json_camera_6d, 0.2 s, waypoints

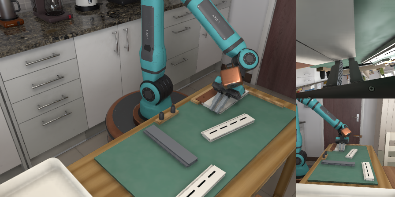R 256 39 1042, -55 83 -9, 70 39 -60, 14. Camera 1377, -1 -84 -55
{"arm": {"position": [0.256, 0.039, 1.042], "rotation": [0.467, 0.395, 0.791, 0.696, 0.388, -0.605], "gripper": 0.014}}

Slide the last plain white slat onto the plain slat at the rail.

{"arm": {"position": [0.254, 0.033, 1.029], "rotation": [0.474, 0.399, 0.785, 0.683, 0.396, -0.614], "gripper": 0.054}}
